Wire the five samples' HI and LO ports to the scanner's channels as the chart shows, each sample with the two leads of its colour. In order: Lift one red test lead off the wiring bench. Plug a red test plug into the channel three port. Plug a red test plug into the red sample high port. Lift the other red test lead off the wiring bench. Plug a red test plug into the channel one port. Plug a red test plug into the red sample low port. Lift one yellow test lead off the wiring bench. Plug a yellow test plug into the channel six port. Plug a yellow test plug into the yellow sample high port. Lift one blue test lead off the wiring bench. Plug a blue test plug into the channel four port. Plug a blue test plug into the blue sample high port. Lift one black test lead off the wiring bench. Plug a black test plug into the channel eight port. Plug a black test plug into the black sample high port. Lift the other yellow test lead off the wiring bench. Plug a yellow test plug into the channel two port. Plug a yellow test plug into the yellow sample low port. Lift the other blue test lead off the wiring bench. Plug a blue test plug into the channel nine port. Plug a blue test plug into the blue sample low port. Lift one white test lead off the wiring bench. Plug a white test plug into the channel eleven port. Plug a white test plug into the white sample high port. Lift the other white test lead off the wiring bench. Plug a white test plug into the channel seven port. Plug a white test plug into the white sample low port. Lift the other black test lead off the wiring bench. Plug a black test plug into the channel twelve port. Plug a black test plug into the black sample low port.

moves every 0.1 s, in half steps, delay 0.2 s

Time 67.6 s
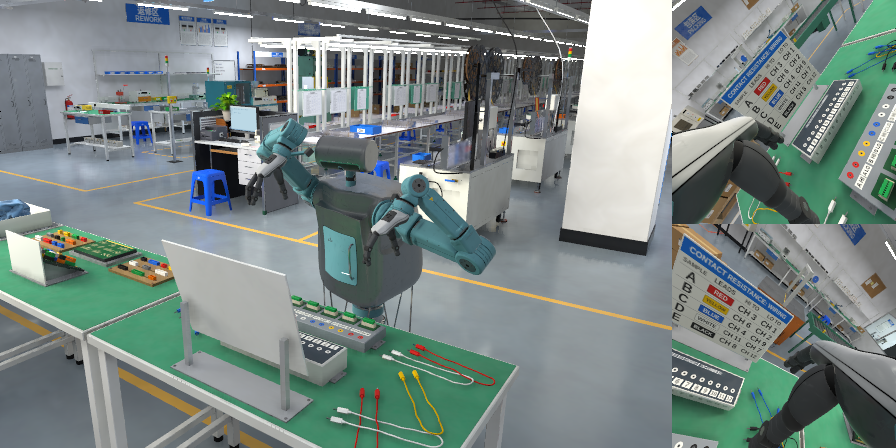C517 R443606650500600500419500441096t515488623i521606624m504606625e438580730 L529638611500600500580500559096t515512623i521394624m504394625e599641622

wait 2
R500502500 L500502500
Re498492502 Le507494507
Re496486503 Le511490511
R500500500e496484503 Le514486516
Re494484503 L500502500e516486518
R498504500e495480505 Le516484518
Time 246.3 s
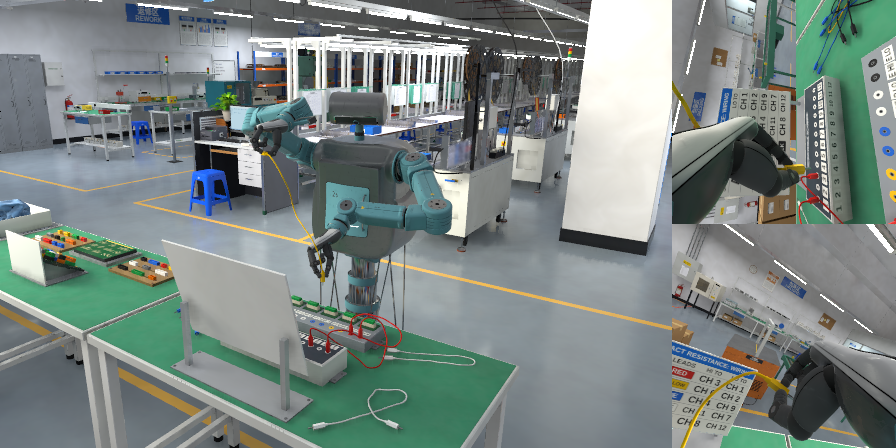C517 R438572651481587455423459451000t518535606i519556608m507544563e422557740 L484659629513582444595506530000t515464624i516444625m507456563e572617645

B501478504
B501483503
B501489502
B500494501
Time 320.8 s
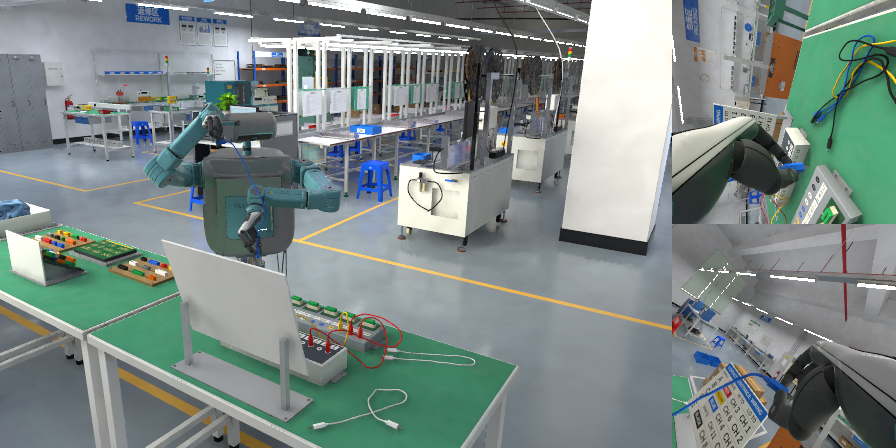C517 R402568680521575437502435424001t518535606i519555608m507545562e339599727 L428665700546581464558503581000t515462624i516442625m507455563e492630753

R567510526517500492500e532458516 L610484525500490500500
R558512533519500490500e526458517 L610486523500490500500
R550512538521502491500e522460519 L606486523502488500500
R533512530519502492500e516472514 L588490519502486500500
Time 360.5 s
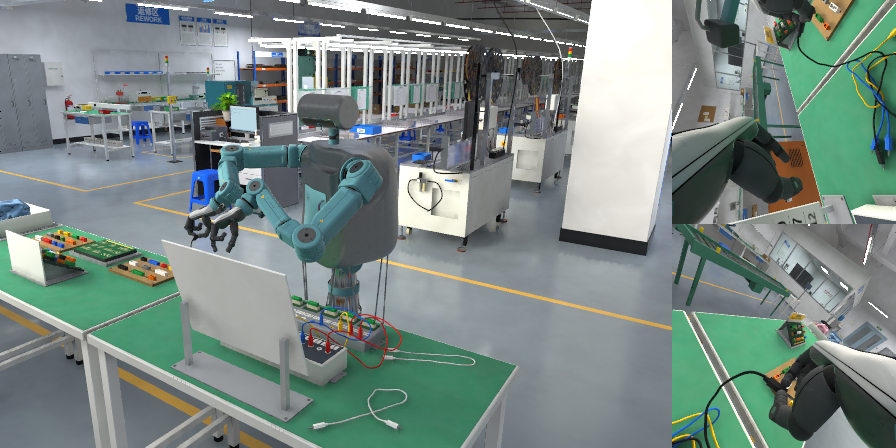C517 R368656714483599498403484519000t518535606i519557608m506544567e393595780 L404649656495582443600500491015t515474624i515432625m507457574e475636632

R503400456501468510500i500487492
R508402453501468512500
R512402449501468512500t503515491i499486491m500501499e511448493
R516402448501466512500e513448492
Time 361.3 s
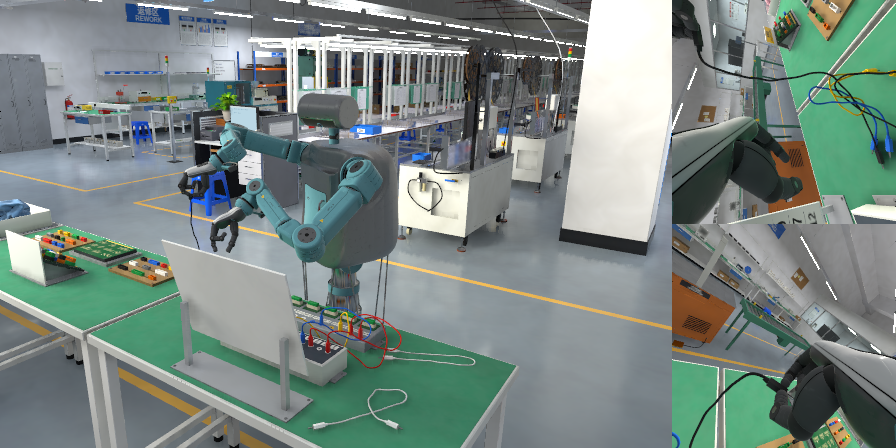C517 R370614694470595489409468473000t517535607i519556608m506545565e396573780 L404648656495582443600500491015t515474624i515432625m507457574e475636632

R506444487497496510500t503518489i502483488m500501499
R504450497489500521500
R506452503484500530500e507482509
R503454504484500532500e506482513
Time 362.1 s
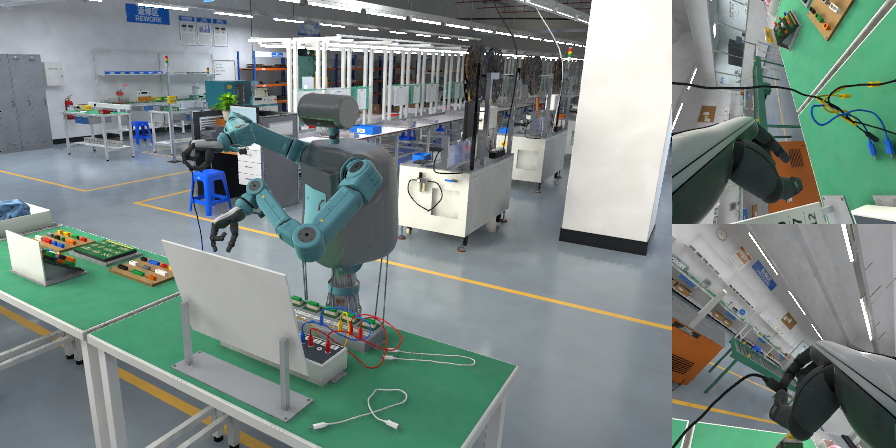C517 R373589689445580475428440466001t517535607i519556608m506545564e399564781 L403649657495582443600500491015t515474624i515432625m507457574e475636633

R502444502486500529500e508482503 L435518553
R502452500489500521500 L435522557
R502466500494500513500 L442524561
L453528569
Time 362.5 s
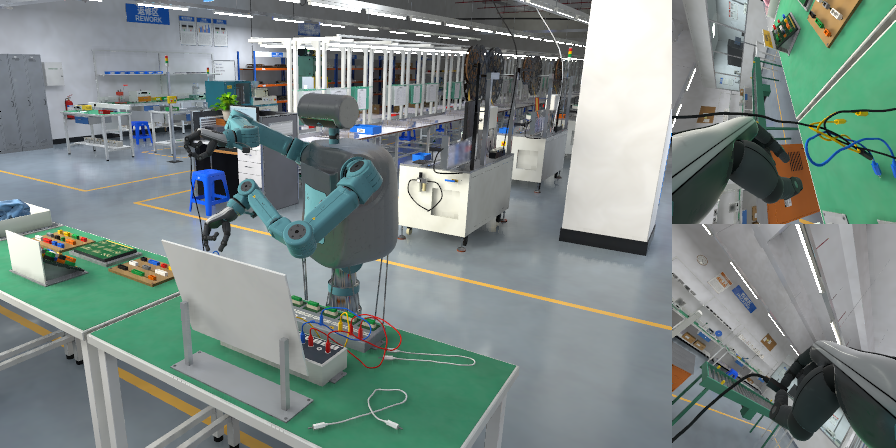C517 R373576689429563467443422474001t517535607i519557608m506545563e400561782 L394652667495582443600499491015t515474624i515432625m507457574e467636642

L473532575
L494534580e482506552
R500498500 L509534572e486500535
L513532556e489494521
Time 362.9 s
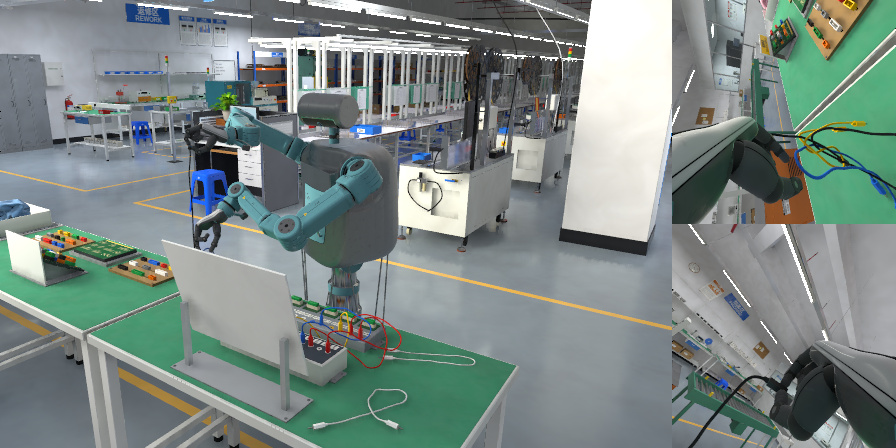C517 R373572689426557466448418476001t517535607i519557608m506545563e401560782 L384657681496582443600499492015t515474624i515432625m507457574e459635656

L502526531e489486509
L481516504e486476498
L473506489e487474492
hold
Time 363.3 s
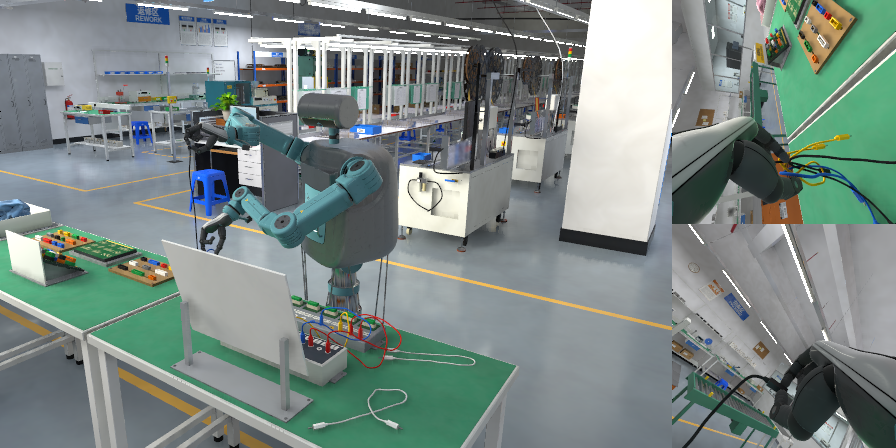C517 R373571689426557466448418476001t517535607i519557608m506545563e401560782 L385664693495582442600500491015t515474624i515432625m507457574e457634661

L496500498
L500498500
hold
hold
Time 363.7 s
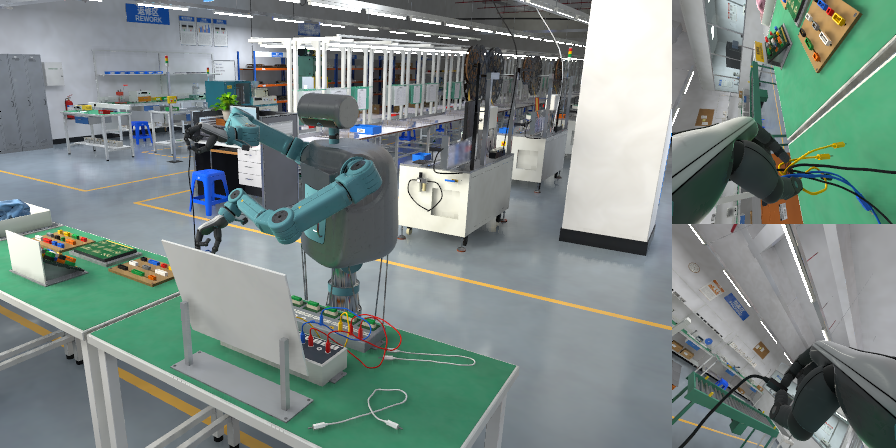C517 R373572689426557466448418476001t517535607i519557608m506545563e401560782 L382665691495582443600500491015t515474624i515432625m507457574e455631660

hold
hold
hold
hold
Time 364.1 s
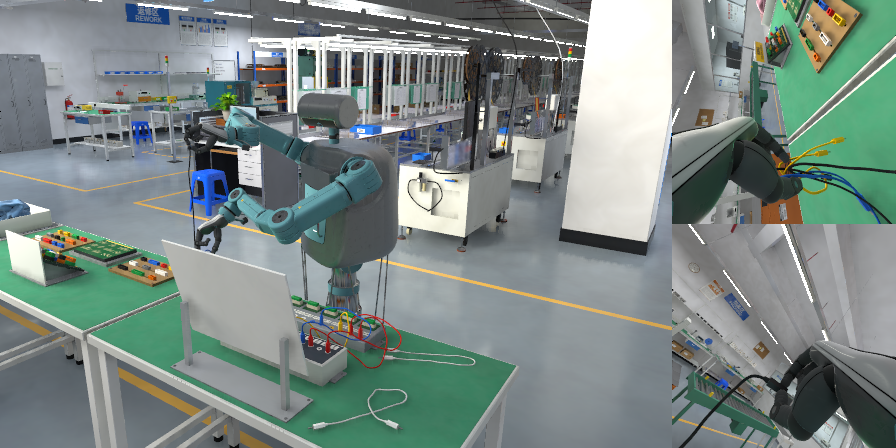C517 R373572689426557466448418476001t517535607i519557608m506545563e401560782 L382665691495582443600500491015t515474624i515432625m507457574e455631660

Rt504518489
hold
hold
hold
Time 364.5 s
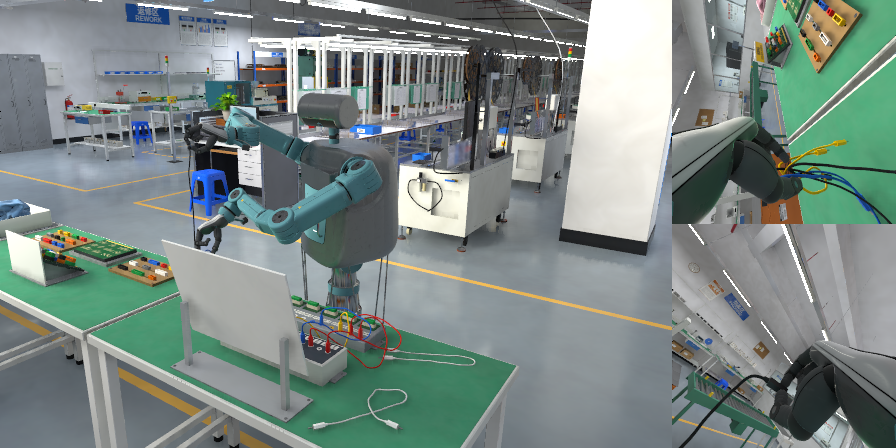C517 R373572689426557466448418476001t517535607i519556608m506545563e401560782 L382665691495582443600500491015t515474624i515432625m507457574e455631660

hold
hold
hold
hold
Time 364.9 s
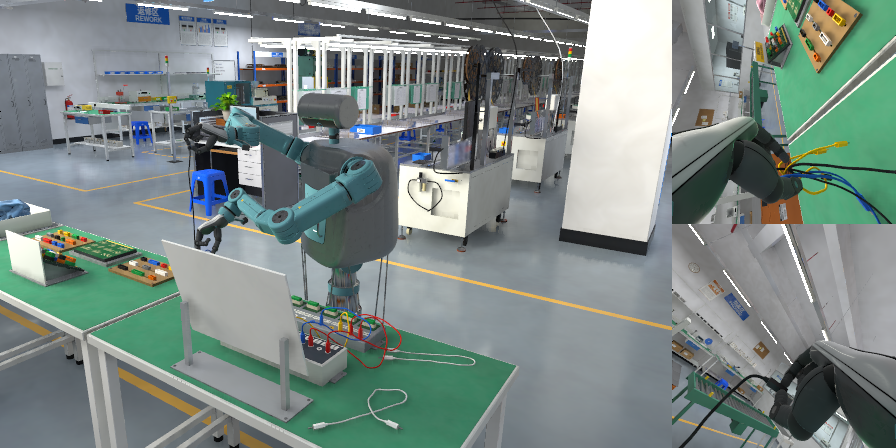C517 R373572689426557466448418476001t517535607i519556608m506545563e401560782 L382665691495582443600500491015t515474624i515432625m507457574e455631660

hold
L502502504500508500500e499494488
L503508510500518500500e502494480
L503518525500526500500
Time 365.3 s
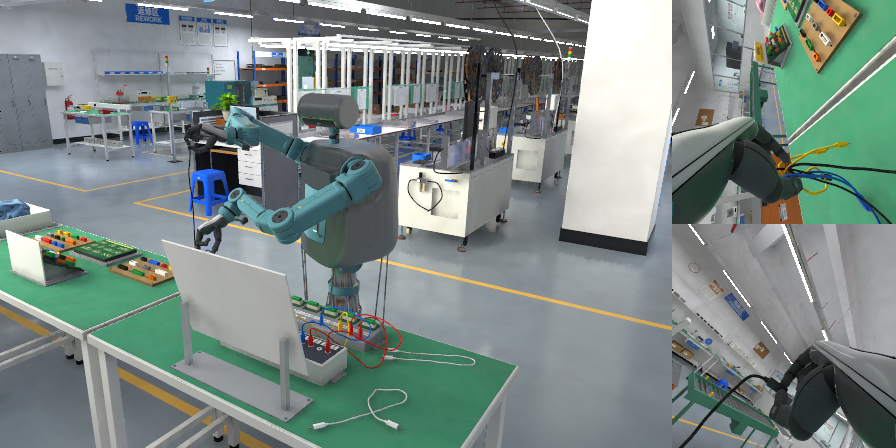C517 R373572689426557466448418476001t517535607i519556608m506545563e401560782 L382665691495582443600500491015t515474624i515432625m507457574e455631660

L503526539500530500500
L504534549500532500500
L504534551502532500500
L504532547502532500500
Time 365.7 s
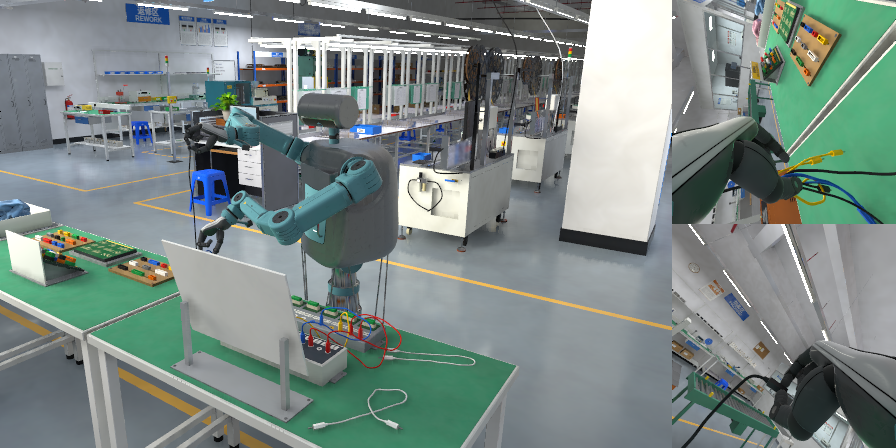C517 R373572689426557466448418476001t517535607i519556608m506545563e401560782 L382667695487582444597500477015t515474624i515432625m507457574e456631658

L505528539500530500500
L503518525500526500500
L503508512502518500500
L502502504502510500500
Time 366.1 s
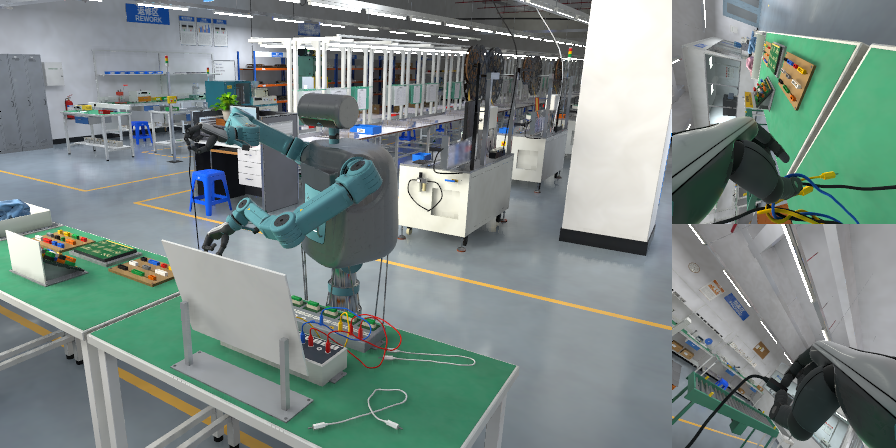C517 R373572689426557466448418476001t517535607i519556608m506545563e401560782 L382675706473582449588500453015t515474624i515432625m507457574e457634658

hold
hold
hold
hold
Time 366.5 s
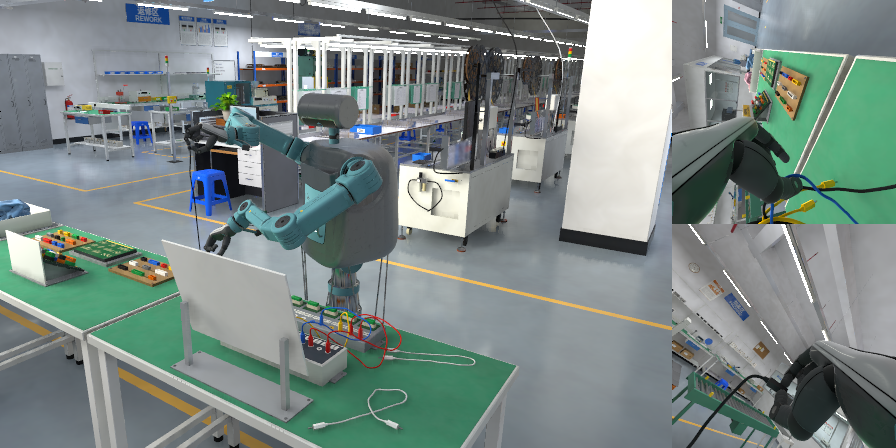C517 R373572689426557466448418476001t517535607i519556608m506545563e401560782 L383676708468582452584500445015t515474624i515432625m507457574e458634657

hold
hold
hold
hold
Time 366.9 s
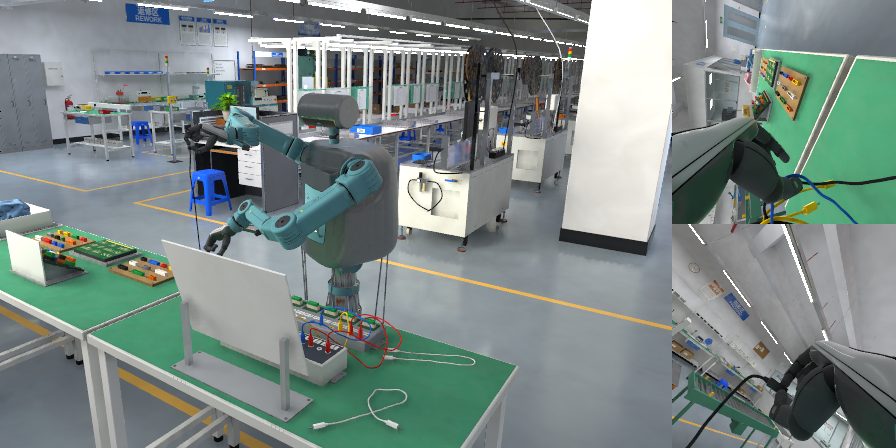C517 R373572689426557466448418476001t517535607i519556608m506545563e401560782 L383676708469582452584501446015t515474624i515432625m507457574e458634657

Rt504518490i504482486
hold
hold
hold
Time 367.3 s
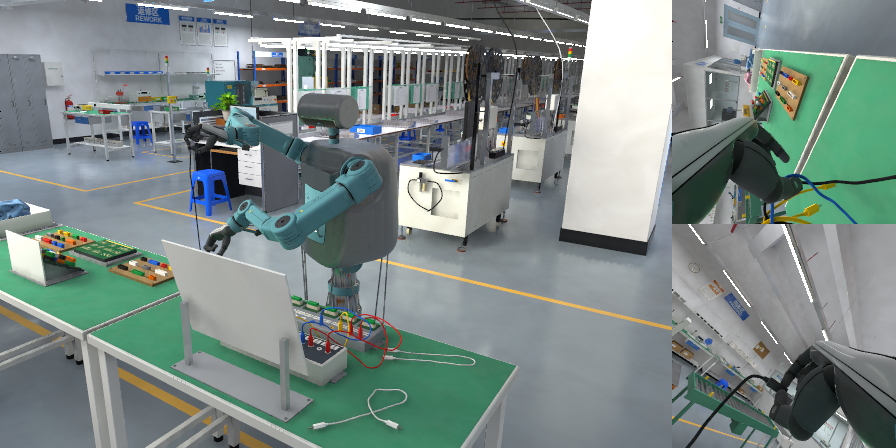C517 R373572689426557466448418476001t517535607i519556608m506545563e401560782 L383676708469582452584501446015t515474624i515432625m507457574e458634657

hold
hold
hold
hold
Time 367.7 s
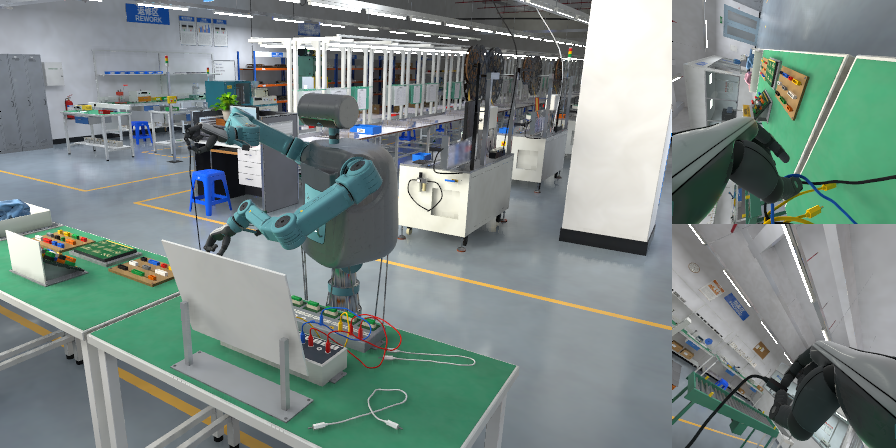C517 R373572689426557466448418476001t517535607i519556608m506545563e401560782 L383676708469582452584501446015t515474624i515432625m507457574e458634657

hold
hold
hold
hold
